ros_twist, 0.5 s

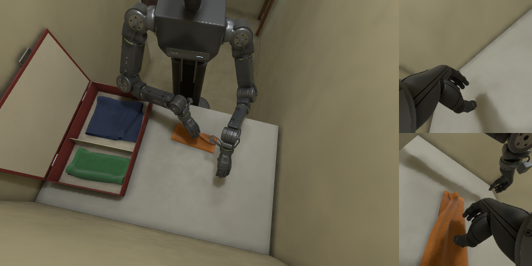R 374 67 85, 2 2 -100, 63 78 3, 44, tips 13 11 104, 18 67 105, 3 68 105, -11 68 102, -23 70 92. L 580 212 121, 17 0 -98, -98 4 -17, 36, tips 12 -15 104, 18 -64 105, 4 -64 105, -10 -64 102, -23 -66 92. Base. Camera 773 35 1097, -36 6 -93, -8 99 10

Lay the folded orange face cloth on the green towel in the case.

right_twist: {linear: {x: 0.013, y: 0.014, z: -0.029}, angular: {x: -0.04, y: 0.02, z: 0.37}}
right_gripper: {position: 0.044}
right_thumb: {thumb_x: 0.000, thumb_y: 0.000, thumb_z: 0.000}
right_index: {index_x: 0.000, index_y: 0.000, index_z: 0.000}
right_middle: {middle_x: 0.000, middle_y: 0.000, middle_z: 0.000}
right_ring: {ring_x: 0.000, ring_y: 0.000, ring_z: 0.000}
right_little: {little_x: 0.000, little_y: 0.000, little_z: 0.000}
left_twist: {linear: {x: 0.000, y: 0.000, z: 0.000}, angular: {x: 0.00, y: 0.00, z: 0.00}}
left_gripper: {position: 0.036}
left_thumb: {thumb_x: 0.000, thumb_y: 0.000, thumb_z: 0.000}
left_index: {index_x: 0.000, index_y: 0.000, index_z: 0.000}
left_middle: {middle_x: 0.000, middle_y: 0.000, middle_z: 0.000}
left_ring: {ring_x: 0.000, ring_y: 0.000, ring_z: 0.000}
left_little: {little_x: 0.000, little_y: 0.000, little_z: 0.000}
cmd_vel: {linear: {x: 0.000, y: 0.000}, angular: {z: 0.000}}
